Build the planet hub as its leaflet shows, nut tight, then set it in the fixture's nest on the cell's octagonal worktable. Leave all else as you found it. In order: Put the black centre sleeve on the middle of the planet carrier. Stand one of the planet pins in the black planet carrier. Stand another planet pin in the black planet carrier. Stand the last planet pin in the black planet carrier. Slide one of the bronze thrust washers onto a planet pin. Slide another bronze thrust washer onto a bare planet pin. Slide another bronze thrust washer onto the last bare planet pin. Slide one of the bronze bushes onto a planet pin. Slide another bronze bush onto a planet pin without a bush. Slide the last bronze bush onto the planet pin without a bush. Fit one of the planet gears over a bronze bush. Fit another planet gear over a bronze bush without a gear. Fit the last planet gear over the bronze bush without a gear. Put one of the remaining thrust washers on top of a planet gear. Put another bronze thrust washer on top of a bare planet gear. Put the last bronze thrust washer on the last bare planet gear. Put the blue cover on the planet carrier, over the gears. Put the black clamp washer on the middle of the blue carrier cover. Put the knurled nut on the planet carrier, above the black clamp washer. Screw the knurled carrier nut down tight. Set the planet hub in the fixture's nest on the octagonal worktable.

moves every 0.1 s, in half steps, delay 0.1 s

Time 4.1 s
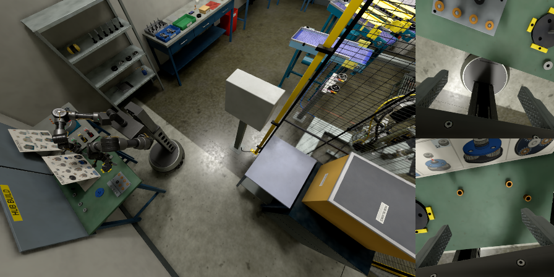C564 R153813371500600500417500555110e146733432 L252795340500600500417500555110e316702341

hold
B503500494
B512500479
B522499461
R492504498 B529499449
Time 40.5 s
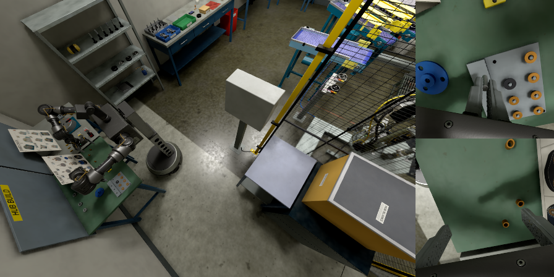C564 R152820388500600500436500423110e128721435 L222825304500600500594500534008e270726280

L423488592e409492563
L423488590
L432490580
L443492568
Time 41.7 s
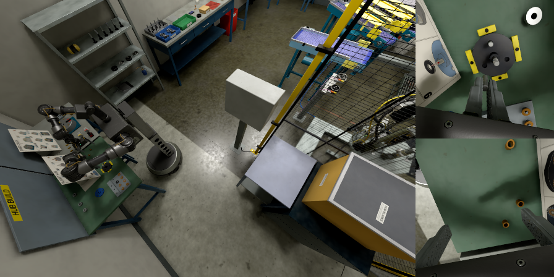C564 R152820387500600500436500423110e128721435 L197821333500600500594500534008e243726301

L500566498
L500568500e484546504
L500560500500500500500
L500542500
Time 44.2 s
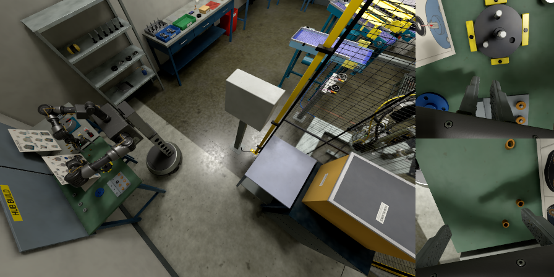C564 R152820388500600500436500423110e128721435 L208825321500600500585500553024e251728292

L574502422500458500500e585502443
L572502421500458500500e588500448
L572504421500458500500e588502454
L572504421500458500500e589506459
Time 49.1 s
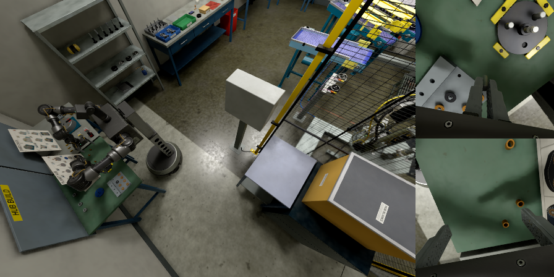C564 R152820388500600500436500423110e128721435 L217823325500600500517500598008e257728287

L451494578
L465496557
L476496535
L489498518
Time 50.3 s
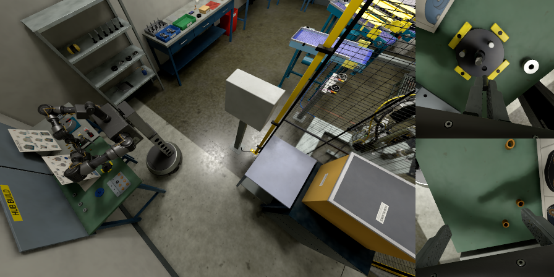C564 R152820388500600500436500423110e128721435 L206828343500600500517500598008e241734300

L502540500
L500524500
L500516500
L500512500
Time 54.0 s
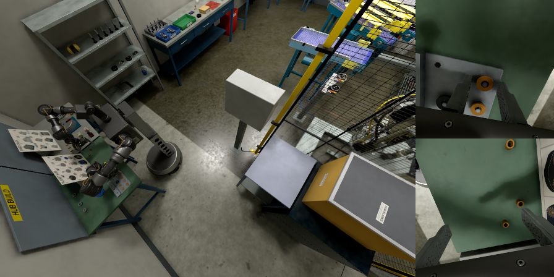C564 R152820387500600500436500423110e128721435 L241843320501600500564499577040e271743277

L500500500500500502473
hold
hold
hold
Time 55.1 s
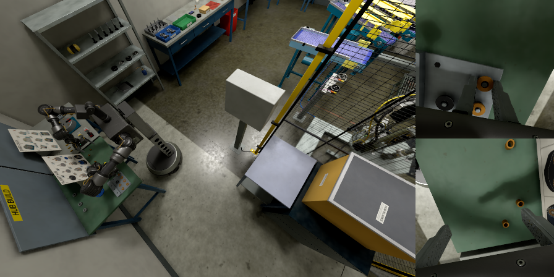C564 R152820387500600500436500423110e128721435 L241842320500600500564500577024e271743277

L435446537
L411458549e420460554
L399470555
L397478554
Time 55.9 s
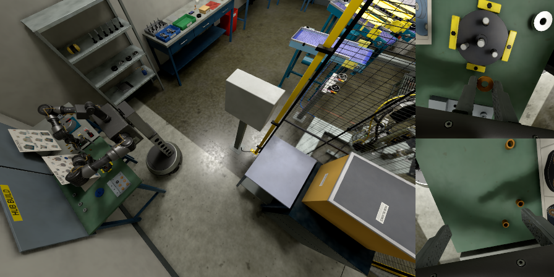C564 R152820387500600500436500423110e128721435 L210828336500600500564500577024e246732295

L424486540e451490562
L447490530
L467494516
L486496507
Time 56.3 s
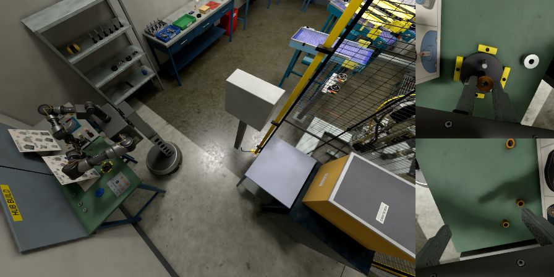C564 R152820388500600500436500423110e128721435 L195825344500600500564500577024e236731307

hold
hold
L500500500
hold
L500510500
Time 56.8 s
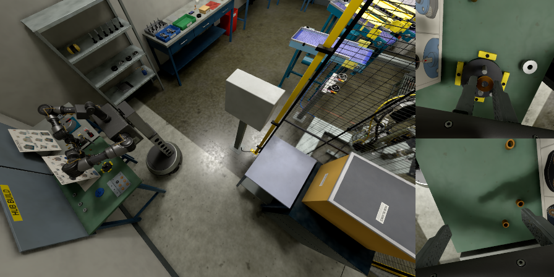C564 R152820388500600500436500423110e128721435 L193825345500600500564500577024e235731308

L500528500
L500544498
L500552498
L500544500
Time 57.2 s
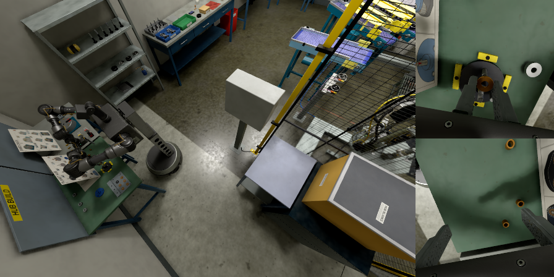C564 R152820388500600500436500423110e128721435 L193831345500600500564500577024e234734308

L501530502
L502518500
L502516500
L500522500
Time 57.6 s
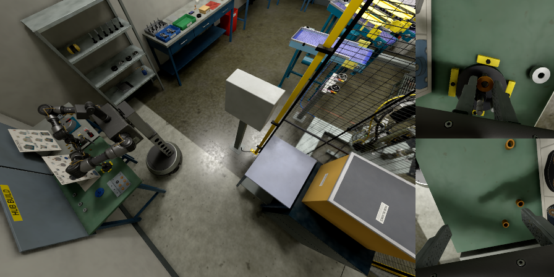C564 R152820388500600500436500423110e128721435 L193837345500600500564500577024e233739308

L498530500
L500532500
L502526500
L500516500
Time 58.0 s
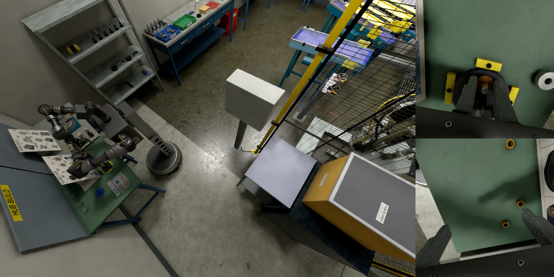C564 R152820387500600500436500423110e128721435 L193842345500600500564500577024e233743309

hold
L500502500
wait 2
L500502500500500500510
hold
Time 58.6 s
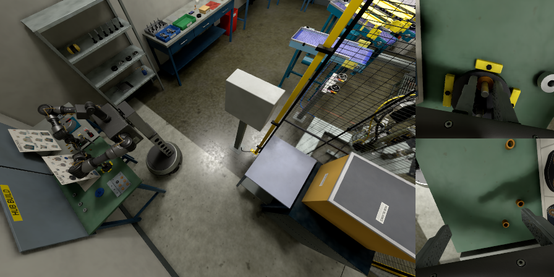C564 R152820388500600500436500423110e128721435 L193843345500600500564500577024e233745309

hold
hold
L502488500
L502466500e501472502
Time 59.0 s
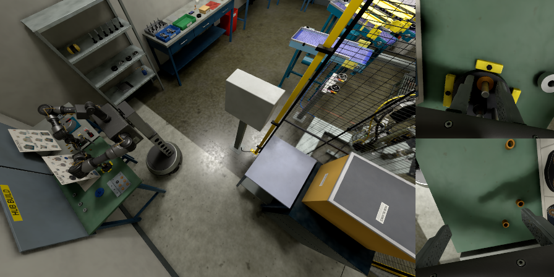C564 R152820388500600500436500423110e128721435 L193843345500600500564500577034e232745309

L502436499e509446496
L505410497
L524416486500506500500
L556446467500516498500
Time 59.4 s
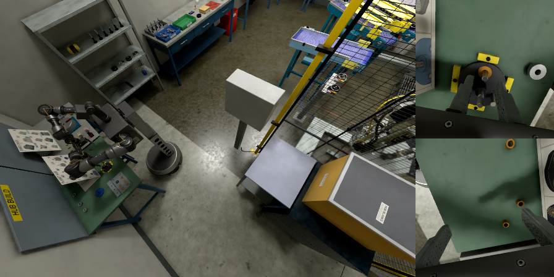C564 R152820388500600500436500423110e128721435 L193830345500600500564500577034e234737308

L585484450500524498506
L600506441500526500500
L604514440500526500500e571494432
L604516440500528498500
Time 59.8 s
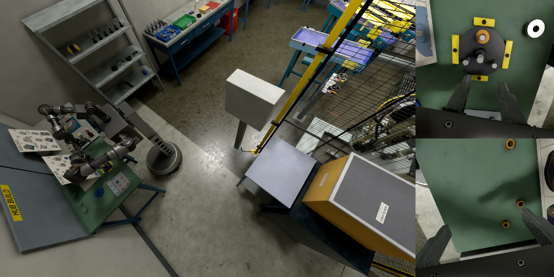C564 R152820387500600500436500423110e128721435 L209827335499600500575501566040e245731297

L602514441500528498500
L602514441500526500500
L604516440500526500500
L604518440500528500500
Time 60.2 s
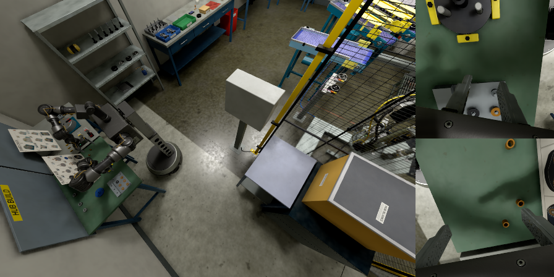C564 R152820388500600500436500423110e128721435 L229830324499600500586501552040e261731284

L597520444499526498500e590510455
L582524455499522498500e580514463
L558524467500516500500e560518476
L536526480500510500500
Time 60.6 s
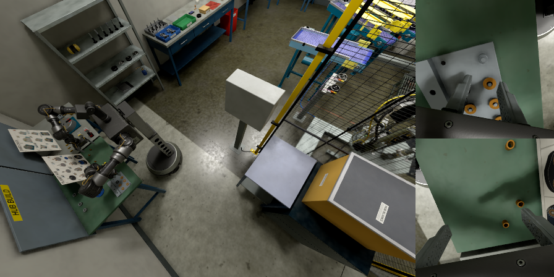C564 R152820387500600500436500423110e128721435 L247834314500600500593500537040e279734275

L515518489
L505510495
hold
hold
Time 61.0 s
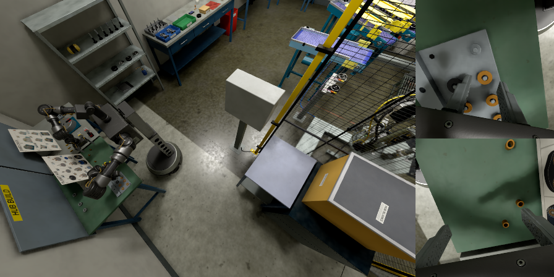C564 R152820387500600500436500423110e128721435 L250837312500600500594500534040e284737272

hold
L500514500
L500528500
L502532500
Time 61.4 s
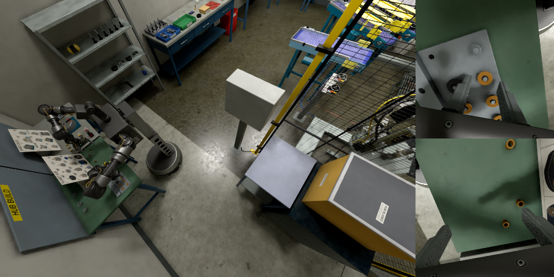C564 R152820388500600500436500423110e128721435 L250839312500600500594500534040e284737272

L500524500
L500514500
hold
hold
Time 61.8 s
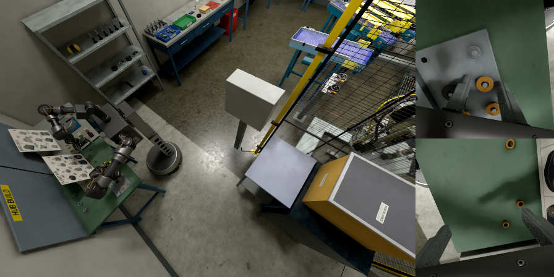C564 R152820387500600500436500423110e128721435 L250843312500600500594500534040e283742272

L500500500500500500473
hold
hold
hold
hold
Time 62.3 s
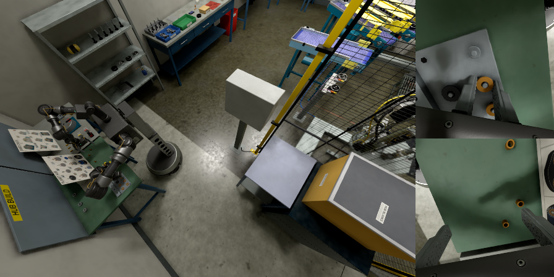C564 R152820387500600500436500423110e128721435 L250843312500600500594500534025e283742272

hold
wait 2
L497476503
L488454505
L459440516
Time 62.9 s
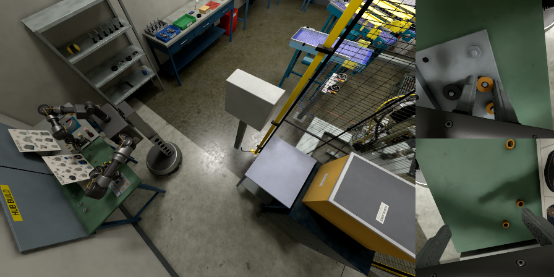C564 R152820387500600500436500423110e128721435 L250841312500600500594500534025e283741272

L426446531
L401458541e410458545
L392472544
L388480543
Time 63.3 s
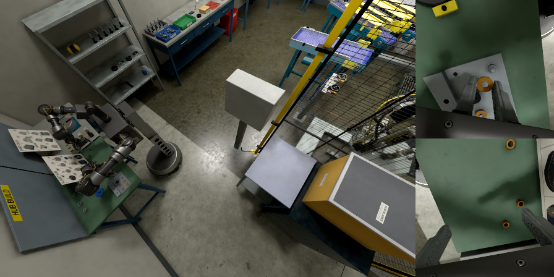C564 R152820388500600500436500423110e128721435 L235831318500600500594500534025e273733277

L388482543
L390482544
L392482544
L401484541e431494561
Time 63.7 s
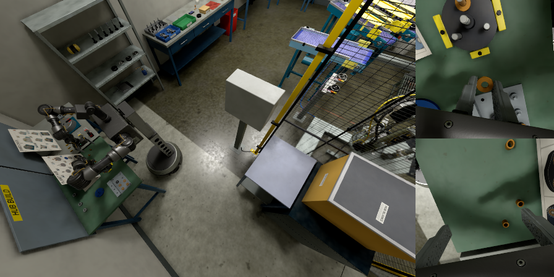C564 R152820387500600500436500423110e128721435 L214828326500600500594500534025e255730288

L415486534e442492557
L440490524e460492541
L463494515
L482496506
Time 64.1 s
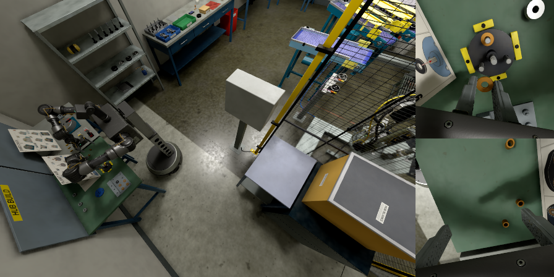C564 R152820388500600500436500423110e128721435 L199825332500600500594500534025e244729299

hold
hold
hold
L500518500
L500538498500498500500
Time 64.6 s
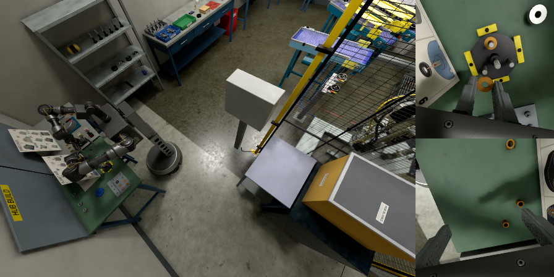C564 R152820387500600500436500423110e128721435 L197825333500600500594500534025e242729300

L500552498
L500548498
L500536500
L500524500
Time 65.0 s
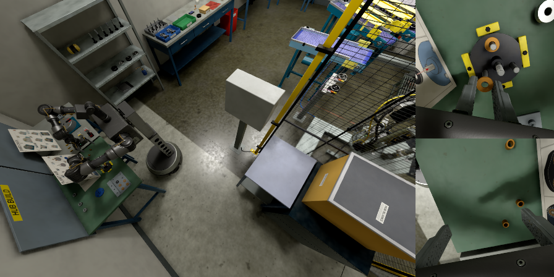C564 R152820387500600500436500423110e128721435 L197833332500600500594500535025e241735300

L500516500
L502518500
L500526500
L500534500
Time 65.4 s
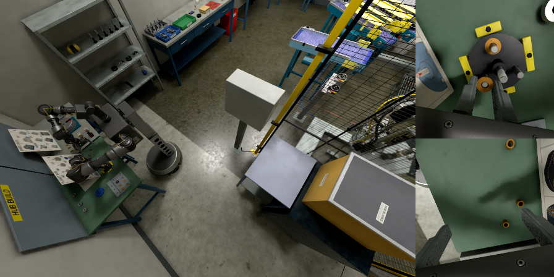C564 R152820388500600500436500423110e128721435 L197837332500600500594500535025e240739300

L500530500
L502522500
hold
hold
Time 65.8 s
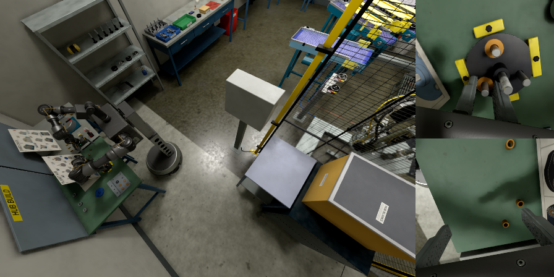C564 R152820387500600500436500423110e128721435 L197843332500600500594500535025e239743300

hold
L500502500500500500510
hold
hold
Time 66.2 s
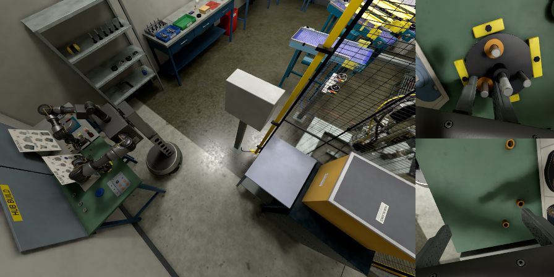C564 R152820388500600500436500423110e128721435 L197843332500600500594500535028e239743300

hold
R498502500500498500460 L500498500
R485510502500488500460 L500476500
R472520505500478500460 L500450500e506458500
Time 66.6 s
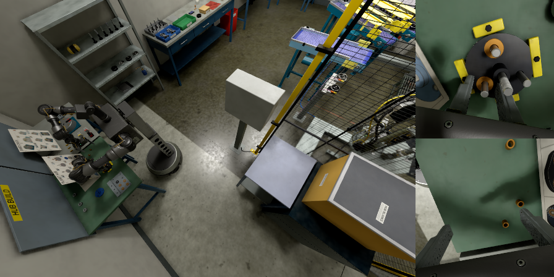C564 R152821387500600500437500423099e128721435 L197843332500600500594500535035e239743300

R459526508500468500460e486532523 L500420498e513436499
R454530509498464500460e485542527 L507410496e519430497
R454532509498462500467e488540524 L520430485500490500500
R459530506500462502500 L538462475500480500505
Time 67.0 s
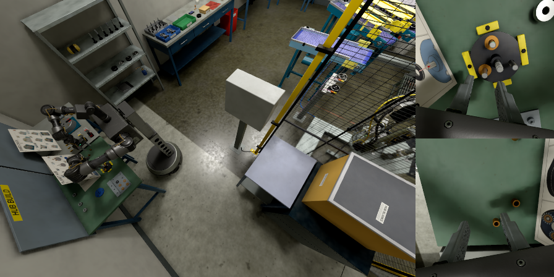C564 R144826389501600500454500411041e126726439 L198828332499600500594501535035e242733300

R464528503500462502500 L556490459500468498500
R467528502500464500500 L566504451500462498500
R468532504500472500500e493528511 L574512447500458498500
R469534507500482500500e491540512 L574512447500458500500
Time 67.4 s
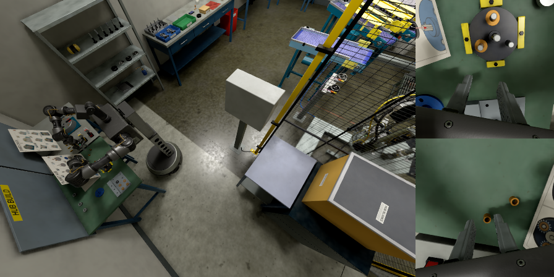C564 R137832390501600500478500403030e124731441 L209826324500600500584500554040e250730292

R478532507 L576512445500458500500
R487524503 L577512443500456500500
R496514501 L579514442500456500500
L579512442500458500500e586508456
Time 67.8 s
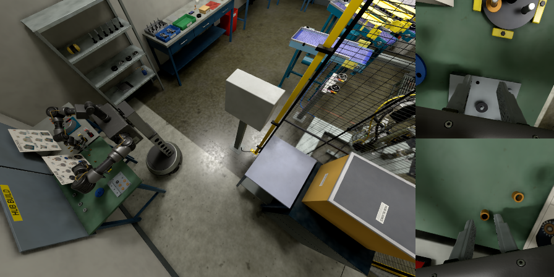C564 R132837391501600500483500401030e123737443 L223829313500600500565500576040e265733281

L578512444500458500500e584508464
L576512445500456498500e588508465
L573514449500456498500e584508472
L568516451500458500500
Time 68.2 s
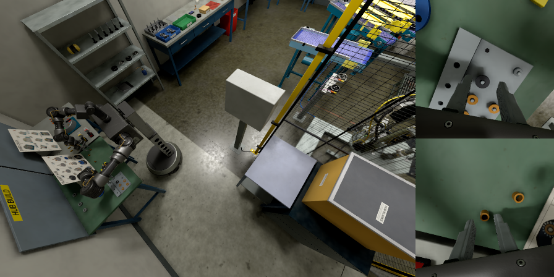C564 R133837391500600500483500401030e123738443 L238831302500600500540500592040e281735273

L558518459500464500500
L548518465500472500500
R500500500 L535522476500484498500
L520522485
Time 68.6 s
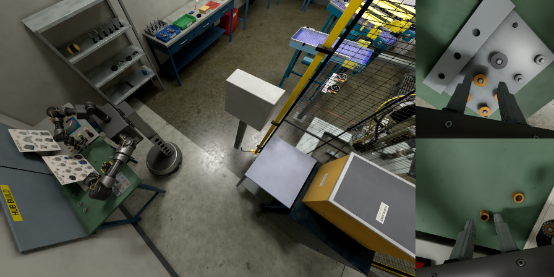C564 R133837391500600500483500401030e123738443 L249835295500600500519500598040e295737270

L508516492500498500500
hold
hold
hold
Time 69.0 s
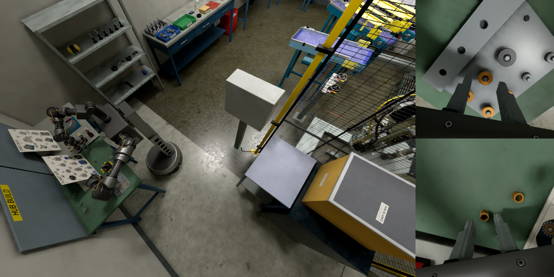C564 R132838391500600500483500401030e123738443 L251837293500600500517500599040e299740269

hold
hold
R500518500 L500514500
R500536500 L502528500
R500542502 L501532502
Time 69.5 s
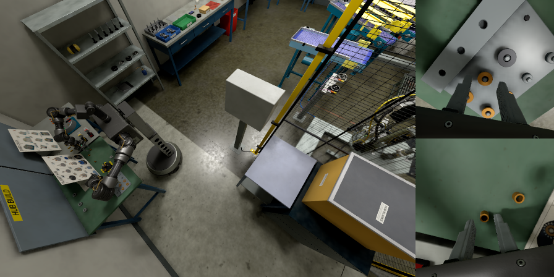C564 R133839391500600500483500401030e123739443 L251839293500600500517500599040e298740269

R498534500 L500524500
R500520500
L502504500
hold
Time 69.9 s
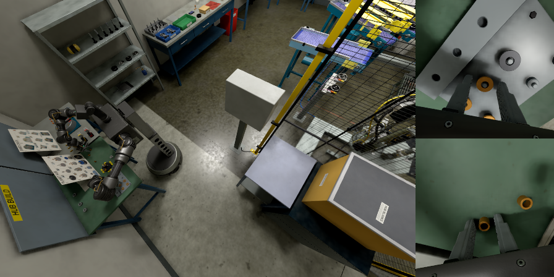C564 R132845391501600500483500401030e123743441 L251843293500600500517500599040e298744269

R500498500500500502470 L500500500500500500473
R500500500
R500500500500500500500
hold
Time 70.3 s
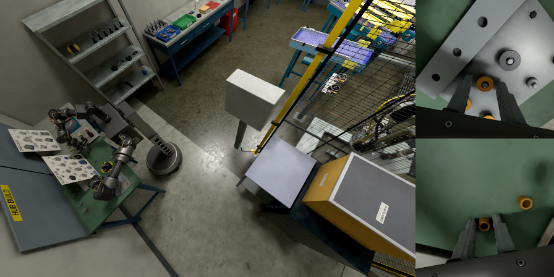C564 R132845391500600500483500401019e123743441 L251843293500600500517500599031e298744269

hold
hold
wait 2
R504476501 L499478504
R515452500 L491456510
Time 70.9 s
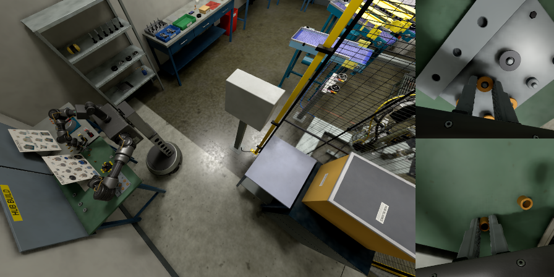C564 R132845391500600500483500401015e123743441 L251843293500600500517500599025e298744269

R541428494 L471442534
R567424488e508446484 L450446559e429456519
R578432485 L431460577e400464528
R574446486 L423474583e390476536
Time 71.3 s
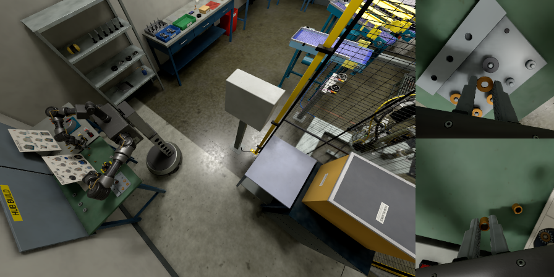C564 R141832389500600499483499402015e123736441 L244833301500600500517500599025e292738270

R556466490 L420484587500500500500e385488545
R539478493 L419486589e391492548
R519490499 L421486589e395492556
L421484589e400492561
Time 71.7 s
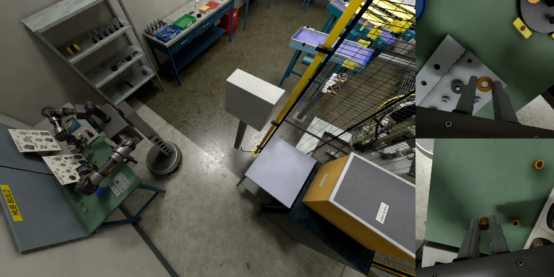C564 R151826387500600500483500401015e125730436 L229829317500600500517500599025e270734278

L420484587e404488568
R500500500 L422484585e412492570
L431488577
L442488566
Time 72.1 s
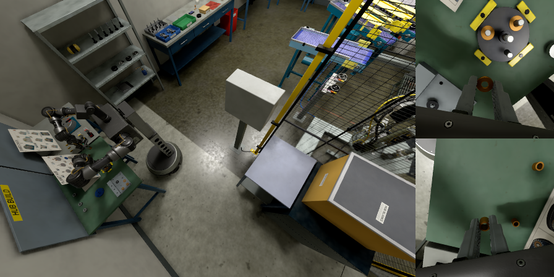C564 R152825387500600500483500401015e126729435 L214827334500600500517500599025e251732291

L459492545
L474494528
L488498514
hold
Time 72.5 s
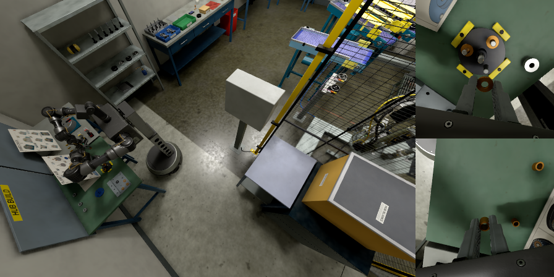C564 R152825387500600500483500401015e126729435 L206825343500600500517500599025e242732299

hold
hold
L500518500
L500538500
L502550500
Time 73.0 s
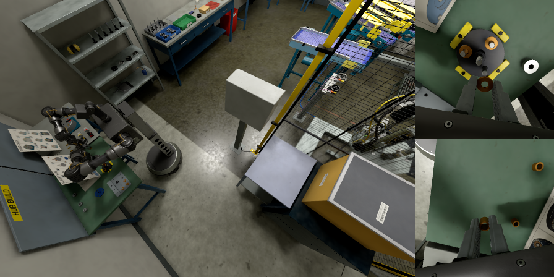C564 R152825387500600500483500401015e126729435 L206827343500600500517500599025e242733300

L502548500
L500536500
L500524500
L500516500
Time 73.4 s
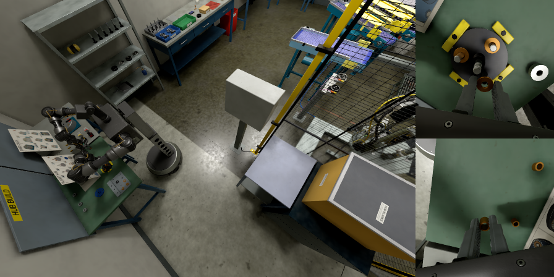C564 R152825387500600500483500401015e126729435 L206835343500600500517500599025e240740300

L502518500
L500526500e495514503
L500532500e495518503
L500530500
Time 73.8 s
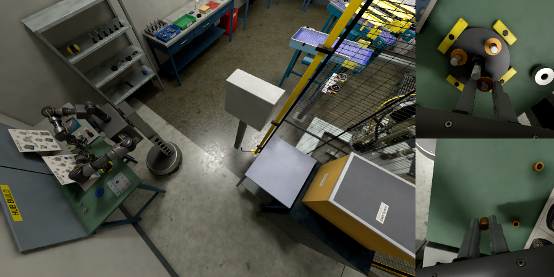C564 R152825387500600500483500401015e126729435 L206840343500600500517500599025e239743300

L502522500
L500510500
L500504500
hold
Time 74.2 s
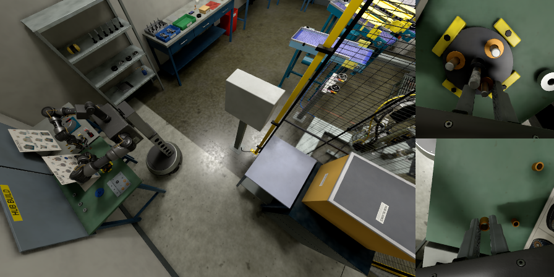C564 R152825387500600500483500401015e126729435 L206843343500600500517500599025e239746301

hold
L500502500500500500510
hold
hold
L500502500
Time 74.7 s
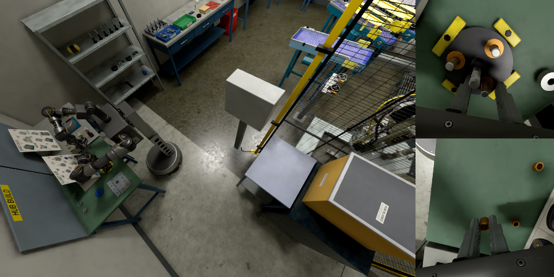C564 R152825387500600500483500401015e126729435 L206843343500600500517500599035e239746301

L500490500
L500470500
R510500492 L500440500
R526498480 L502414499
R547498461 L516410486500504500500
